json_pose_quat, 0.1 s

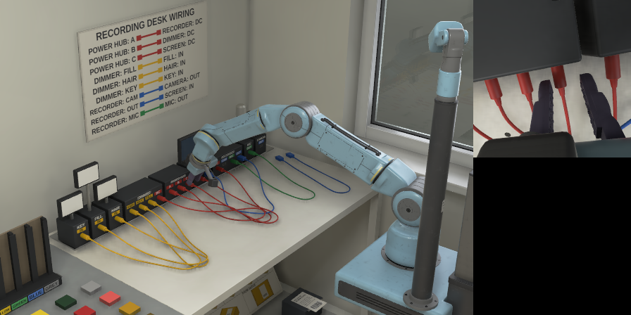R 814 97 59, 44 -1 -90, -2 -100 0, 29. Base. Camera -686 1741 1155, 57 -71 -41, -78 -62 1
{"arm": {"position": [0.814, 0.097, 0.059], "rotation": [0.004, 0.974, -0.009, 0.226], "gripper": 0.029}, "base": [0.000, 0.000, 0.000]}

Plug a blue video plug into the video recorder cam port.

{"arm": {"position": [0.802, 0.078, 0.080], "rotation": [0.005, 0.974, -0.013, 0.226], "gripper": 0.032}}
